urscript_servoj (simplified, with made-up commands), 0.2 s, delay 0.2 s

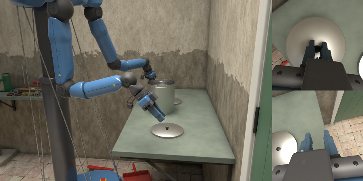R joints 5 -8 113 0 -63 0, 529 -253 171, 67 -6 -74, -8 -100 0, 30. L joints 55 17 73 5 -67 -11, 409 659 78, 29 29 -91, 71 -71 0, 17. Torso joints 769. Base. Camera 589 -1239 584, -17 95 -28, 99 16 -3
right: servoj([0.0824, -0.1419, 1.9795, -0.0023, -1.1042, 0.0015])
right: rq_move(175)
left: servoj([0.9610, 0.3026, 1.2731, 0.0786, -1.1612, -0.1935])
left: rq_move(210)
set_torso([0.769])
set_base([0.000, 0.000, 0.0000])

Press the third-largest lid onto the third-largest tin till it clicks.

left: servoj([0.8600, 0.1877, 1.6673, 0.0755, -1.4420, -0.1774])
left: rq_move(255)
set_base([0.000, 0.000, -0.0002])
